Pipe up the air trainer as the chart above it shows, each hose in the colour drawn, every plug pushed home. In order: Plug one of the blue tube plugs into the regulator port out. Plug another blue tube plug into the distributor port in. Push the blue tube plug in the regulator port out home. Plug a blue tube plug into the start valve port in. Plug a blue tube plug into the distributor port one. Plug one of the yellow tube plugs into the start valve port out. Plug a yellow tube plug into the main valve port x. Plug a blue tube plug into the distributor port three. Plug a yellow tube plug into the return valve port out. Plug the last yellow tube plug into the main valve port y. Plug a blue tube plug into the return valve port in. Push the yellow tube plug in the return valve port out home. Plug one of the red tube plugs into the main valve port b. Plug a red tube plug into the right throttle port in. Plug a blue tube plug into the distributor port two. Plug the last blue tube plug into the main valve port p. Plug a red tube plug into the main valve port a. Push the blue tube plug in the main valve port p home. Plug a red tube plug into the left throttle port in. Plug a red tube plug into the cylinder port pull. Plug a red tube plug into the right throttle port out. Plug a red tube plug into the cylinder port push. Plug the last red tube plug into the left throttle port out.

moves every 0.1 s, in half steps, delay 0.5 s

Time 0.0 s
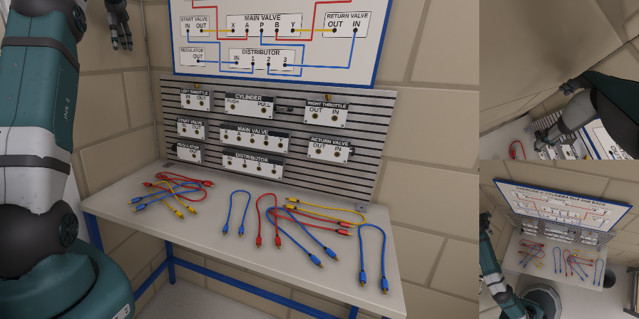C524 R404500478500600500490500599096t515488623i521606624m504606625e420490372

hold
R500498500
R500492500e500492500
R500484500e500482498
R502474500e500472498
R502466500e500466500
R500458500e500460500
R500452500e498458502
R500446500e500462508
R500448500e499462506
R500452500e499460504
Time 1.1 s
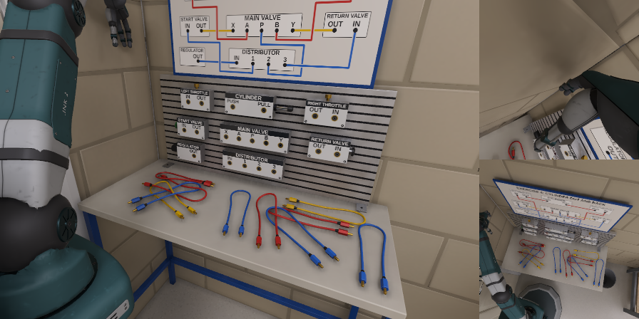C524 R404496478500600500490500599096t515488623i521606624m504606625e420485372

R500456500e500458500
R500458500e500456500
R500458500e500456500
R500458500e500456498
R502456500e500456500
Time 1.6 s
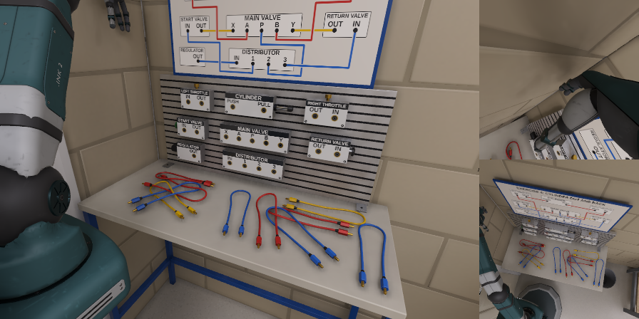C524 R404483478500600500490500599096t515488623i521606624m504606625e419475373

R502454500e500456500
R500456500e500454498
R500456500e500454498
R500454500e500456500
R500456500e500456500
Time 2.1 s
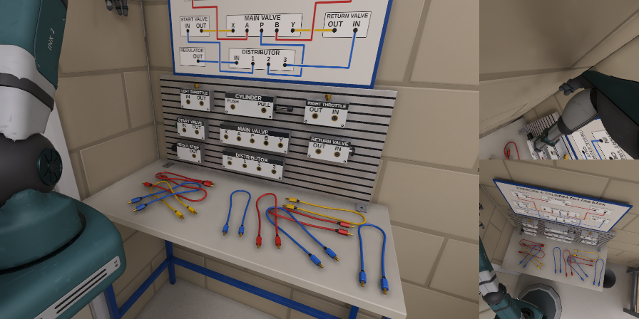C524 R404472478500600500490500599096t515488623i521606624m504606625e419463373

R500456500e500456500
R500456500e500454498
R500456500e500454498
R502456500e500454498
R502456500e500456498
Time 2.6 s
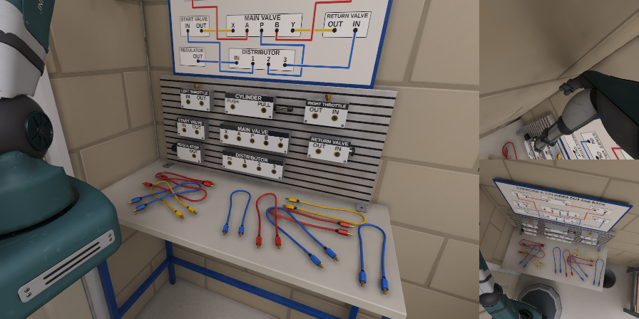C524 R404461478500600500490500599096t515488623i521606624m504606625e419454374

R500456500e500458500
R500456500e500456500
R500456500e500454498
R500454498e500456500
R500454498e500458500
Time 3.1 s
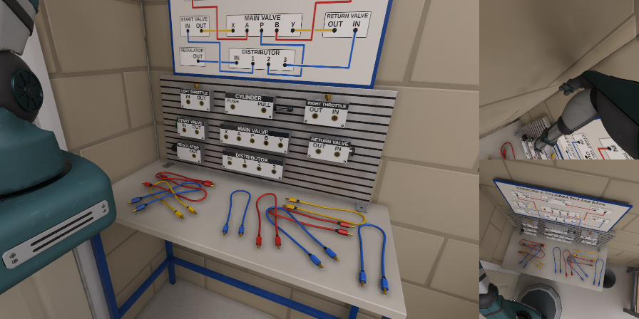C524 R404448478500600500490500599096t515488623i521606624m504606625e419440373

R500456500e500458500
R500458500e500456500
R502460500e500456498
R502464500e501454494
R500470500e502450489
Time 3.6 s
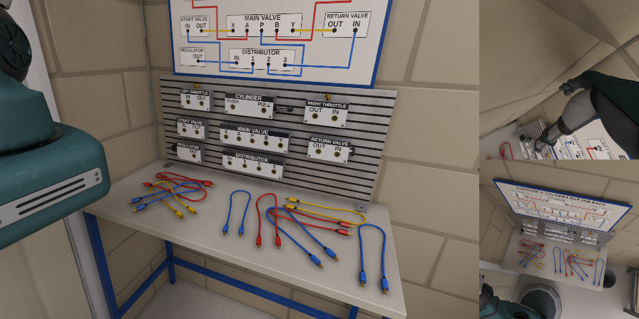C524 R404437478500600500490500599096t515488623i521606624m504606625e419428373

R500478500e500462492
R500486500e501482496
hold
hold
hold
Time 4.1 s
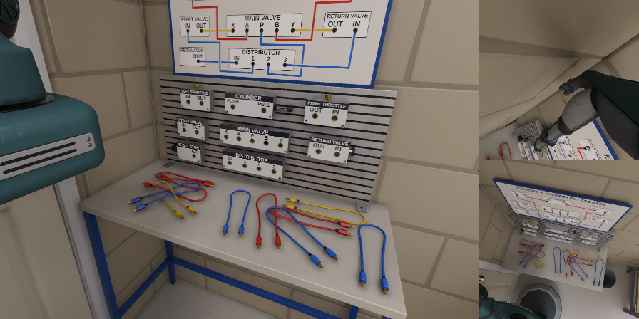C524 R404427478500600500490500599096t515488623i521606624m504606625e420416372

hold
hold
Ri498500500m500487500
Ri496500500m500461491
Ri495500500m501443468
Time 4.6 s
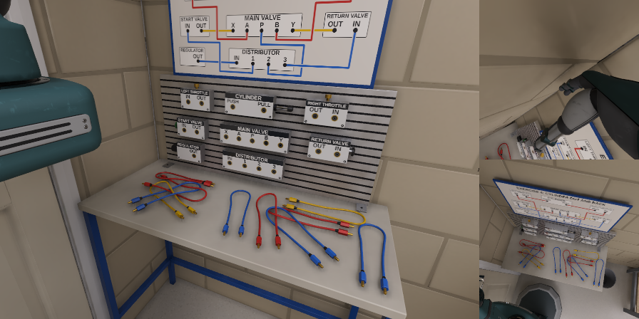C524 R404424478500600500490500599096t515488623i521606624m504606625e420414372

Rm502452453
Ri498500500m502476459
hold
hold
hold
R517540493500506502500t500503501i499497501m500500499
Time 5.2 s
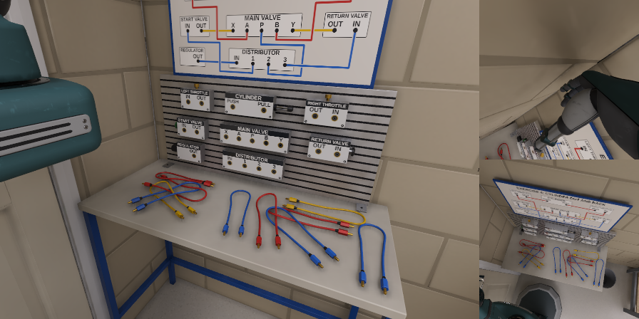C524 R404424478500600500490500599074t515488623i517605624m505550597e420414372

R534580485501512504500
R544600475501516506500t500504501i500496501
R544602475501516506500t500505501i500495501
R543606479501516506500t500518503i500482503m500500497
R543606481501516506500t500505500i500495500m500499500
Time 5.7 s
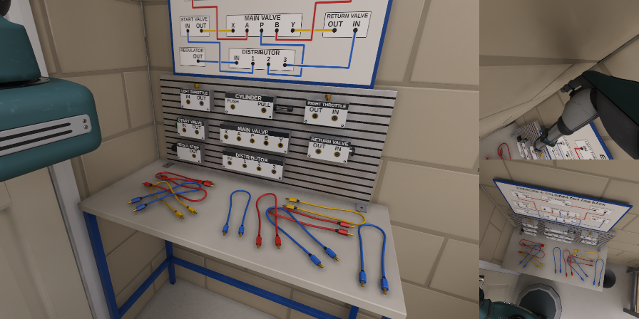C524 R404425478500600500490500599072t515488623i516605624m506544575e420414372

R545604479501518506500t500504501i500496501m500499500
R545604479501516506500t500510500i501490500m500500498
R545604479501516506500t500500499i500501499m500500501
R545604479501516506500t500498498
R547604478501518506500t500496498i500505498m500500502
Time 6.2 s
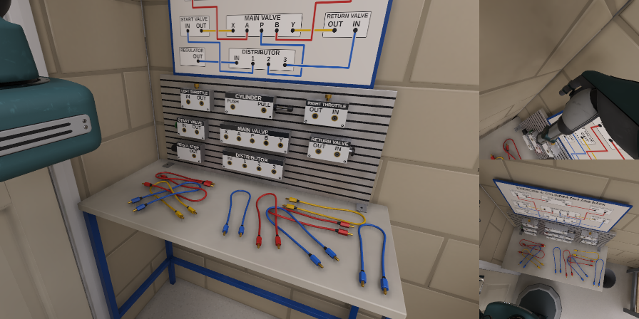C524 R416454472494600502505499600050t515502626i515590627m506544573e424404354

R547602478501518506500t500502500i500496500
R545602479501516506500t501518500i501481500m500500497
R545604479501516506500t500503498i500496494m500501500
R545606479503518505500t500503493i500499493m500500501
R545604479503518505500t500503499i499500500m500500499
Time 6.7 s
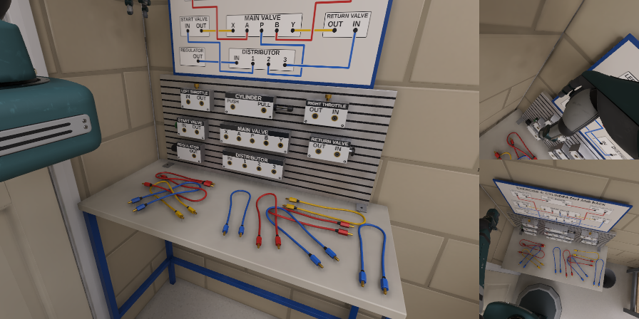C524 R426482467488599504521498598051t515501624i515592626m506543574e426404352

R547604478503518505500t499496498i499505499m500500501
R545604479501518506500t500500495i500499492
R545604479501518506500t499498493i500501492
R545604479503518505500t499502491i500498492
R547604478503518505500t500503492i501497493
